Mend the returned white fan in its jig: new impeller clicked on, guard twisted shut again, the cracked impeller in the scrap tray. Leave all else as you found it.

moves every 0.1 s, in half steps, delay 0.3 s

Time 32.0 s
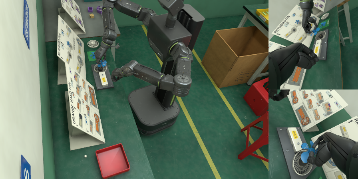C551 R469767521500600500434500425007t514525591i515550592m505538554r491535548l482535544e479700612 L500762481500600500583500444000t512459600i521461603m503458606r490458602l476456592e582708430

hold
hold
R502498504
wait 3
Li501499501
Lt495507502 B502506504
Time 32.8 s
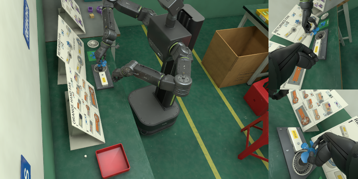C551 R469767522500600500434500425007t514525591i515550592m505538554r491535548l482535544e479700612 L500762481500600500583500444000t512459600i521461603m503458606r490458602l476456592e582708430

B506516512
B510528521
B513539529
L505502492 B515547535
Lt496506502i500499500 B517554540
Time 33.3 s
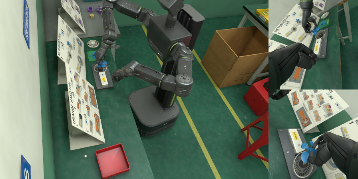C551 R470767518500600499435499424007t514525591i515550592m505538554r491535548l482535544e478701607 L501761478500600499584499446000t512459600i521461603m503458606r490458602l476456592e585708427

R503498502 B519558543
B520560545
B519560545
B518558543
